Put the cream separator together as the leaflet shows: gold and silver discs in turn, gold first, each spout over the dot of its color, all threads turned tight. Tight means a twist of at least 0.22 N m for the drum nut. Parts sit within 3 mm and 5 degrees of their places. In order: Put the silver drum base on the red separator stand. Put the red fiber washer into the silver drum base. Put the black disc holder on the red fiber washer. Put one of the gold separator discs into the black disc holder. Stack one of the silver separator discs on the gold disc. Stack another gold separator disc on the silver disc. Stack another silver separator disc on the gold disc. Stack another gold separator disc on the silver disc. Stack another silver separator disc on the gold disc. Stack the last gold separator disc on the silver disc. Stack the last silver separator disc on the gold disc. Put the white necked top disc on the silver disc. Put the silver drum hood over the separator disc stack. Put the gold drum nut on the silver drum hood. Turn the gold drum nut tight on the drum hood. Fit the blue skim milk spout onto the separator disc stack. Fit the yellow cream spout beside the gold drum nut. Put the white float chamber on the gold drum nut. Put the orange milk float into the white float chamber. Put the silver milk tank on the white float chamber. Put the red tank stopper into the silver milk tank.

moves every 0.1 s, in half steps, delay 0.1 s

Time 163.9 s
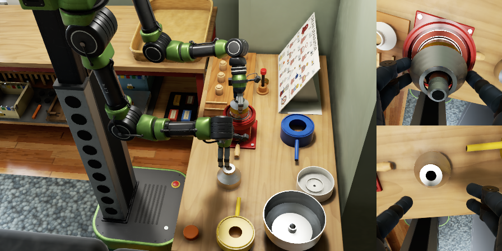C546 R506824514500600500484500401071t500455645i512544646m488544646e416777519 L524820579500600501502501400070t500543645i512456647m488457647e439776626

L497520500
hold
hold
hold
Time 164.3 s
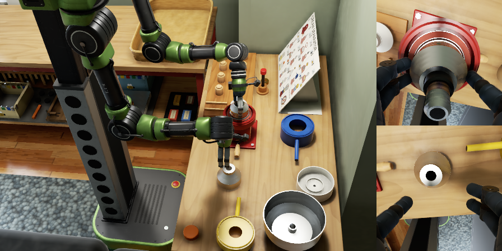C546 R506824514500600500484500401071t500455645i512544646m488544646e416777519 L524824579500600501502501400070t500543645i512456647m488457647e439776626

Lt500496500i500503500m500503500
L497500500500502500500t500498500i500501500m500501500
Lt500501500i500499500m500499500
L500498503500498500500t500502500i500498500m500498500
L511482508500494500500t500503500i500497500m500497500
L530468521500492500500t500504500i500496500m500496500
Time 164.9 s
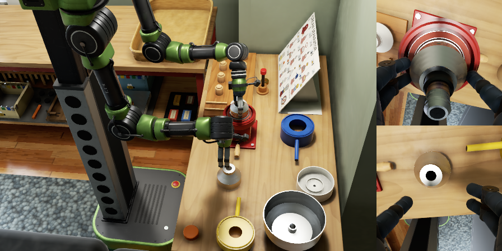C546 R506824514500600500484500401071t500455645i512544646m488544646e416777519 L524824579500600501502501400073t500545645i512455647m488455647e439776626

L554472550500486500500t500507500i500495500m500494500
L569494587500478500500
L553520621500472500500
L522540641500468500500t500501500
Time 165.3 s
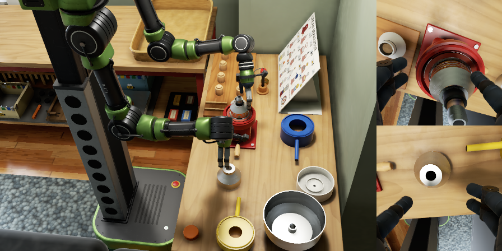C546 R506824514500600500484500401071t500455645i512544646m488544646e416777519 L534820589500600501511501401085t500552645i512450647m488450647e444775626

L481556643501468499500
L454564631501470499500t500496500i500504500m500504500
L445568600503474500500t500488500i500512500m500512500
L453566569503480500500t500488500
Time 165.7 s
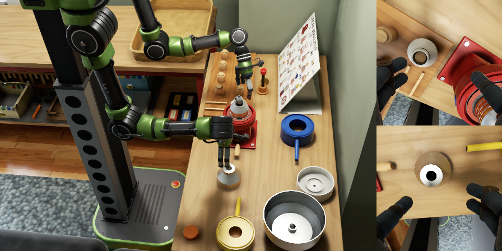C546 R506824514500600500484500401071t500455645i512544646m488544646e416777519 L531829612500600500529500404081t500550645i512452647m488451647e438776630

L469548537t500497500i500502500m500502500
Lt500495500i500504500m500504500
Lt500498500i500501500m500501500
Lt500495500i500504500m500504500
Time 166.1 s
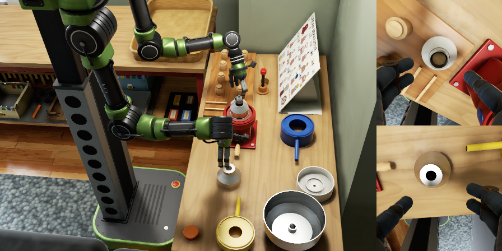C546 R506824514500600500484500401071t500455645i512544646m488544646e416777519 L527836619500600501536501407064t500541646i512460647m488459647e431777631

Lt500499500i500502500m500502500
Lt500497500i500503500m500503500
L497514500500498500500t500495500i500505500m500505500
L500540500i500505500m500505500
L500564500t500499500i500501500m500501500
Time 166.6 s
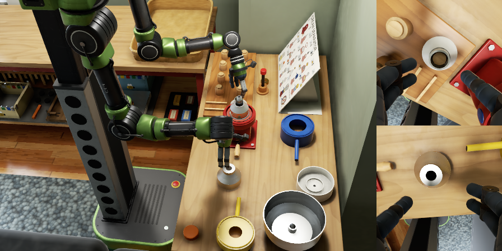C546 R506824514500600500484500401071t500455645i512544646m488544646e416777519 L526837619500600502536502407056t500537646i512463647m488463647e430777631

L500576500t500496499i500504499m500504499
L497566500t500499500i500502500m500502500
Lt500496499i500503499m500503499
L496516501t500497500i500503500m500503500
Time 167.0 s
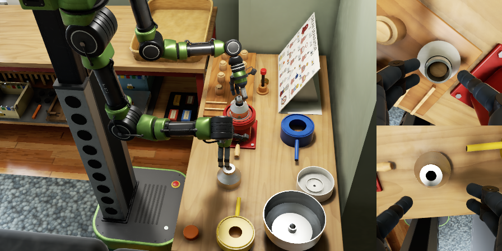C546 R506824514500600500484500401071t500455645i512544646m488544646e416777519 L527848619499600502536502407048t500533645i512467646m488467646e432777631

Lt500490500i500511500m500511500
L497502500t500498500i500502500m500502500
Lt500494499i500505499m500505499
L497502500500502500500t500496500i500505500m500505500
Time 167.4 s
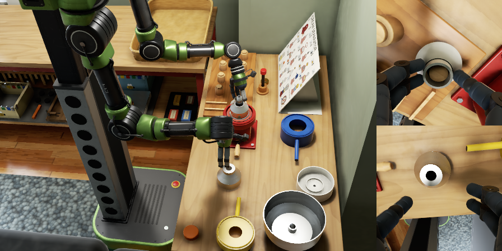C546 R506824514500600500484500401071t500455645i512544646m488544646e416777519 L527850619499600501536502407035t500526645i512474646m488474646e432777631

Li500504501m500504501
Lt500500501i500499500m500499500
Lt500496499i500502499m500502499
L497498500t500491497i500505498m500506498
